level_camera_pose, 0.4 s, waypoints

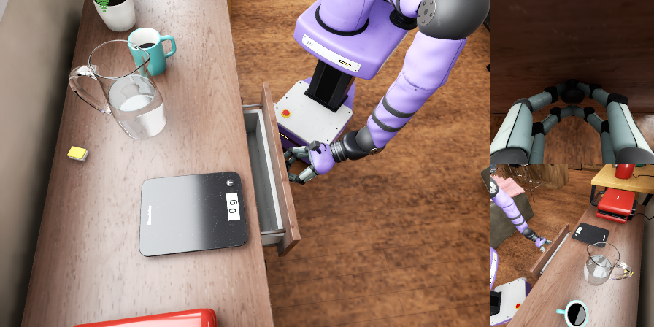R 146 771 367, -83 55 -11, -13 0 99, 13, tips 18 -15 145, 18 13 144, -18 5 140, -18 -5 140. Camera 1401, 4 89 45, 100 -4 0
R537693342417555489487500599013t500500500i500500500m500500500r500500500

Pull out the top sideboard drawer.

R563693346417554490488500599000t500528484i500464477m500474483r500526483
